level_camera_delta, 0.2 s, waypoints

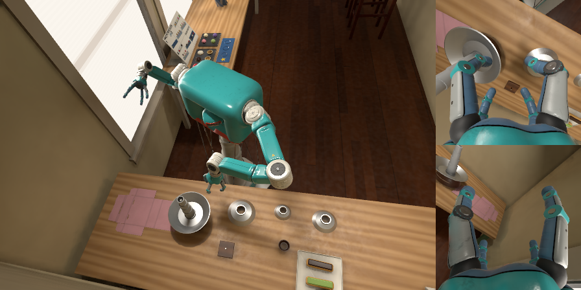R -631 1009 1074, -18 17 -97, -98 2 18, 126, tips 0 -73 123, 72 0 123, 0 72 123, -72 0 123. L -197 1204 572, -20 98 -6, 52 16 84, 73, tips 0 44 123, 43 0 123, 0 -43 123, -42 0 123. Base. Camera 1456, -12 82 56, 99 15 0

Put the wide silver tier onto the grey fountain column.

R500499500500500500500 L536534497504485497501t500500500m500500500r500500500 B501500501
